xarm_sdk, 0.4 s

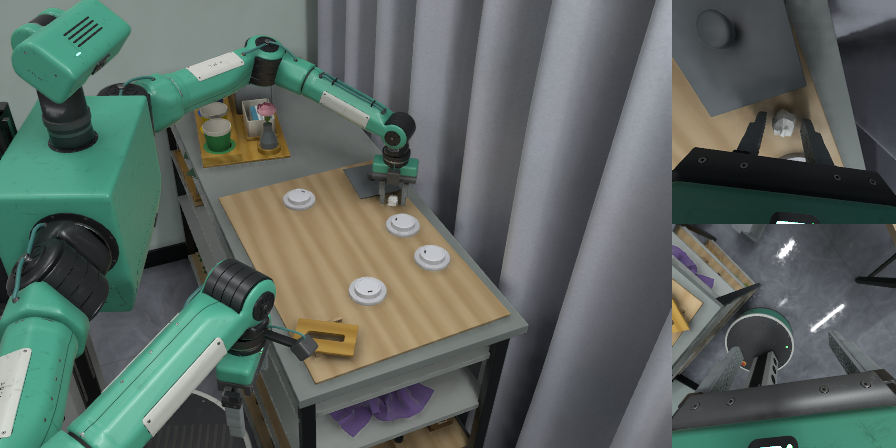R 356 -373 259, -1 0 -100, -23 -97 0, 110. L 665 412 22, 0 1 -100, 97 -23 0, 44. Base. Camera 450 -998 1080, 4 78 -63, 100 -4 1
right.set_servo_cartesian([355.6, -372.9, 259.1, 179.9, 0.6, -13.3])
right.set_gripper_position(850)
left.set_servo_cartesian([665.1, 411.7, 22.3, -180.0, -0.4, 76.8])
left.set_gripper_position(339)
base.move(0.0, 0.0, 0.0)

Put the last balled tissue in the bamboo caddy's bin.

right.set_servo_cartesian([355.9, -372.8, 259.1, 179.9, 0.6, -13.3])
left.set_servo_cartesian([664.1, 412.1, 28.3, -180.0, -0.4, 76.8])
left.set_gripper_position(157)
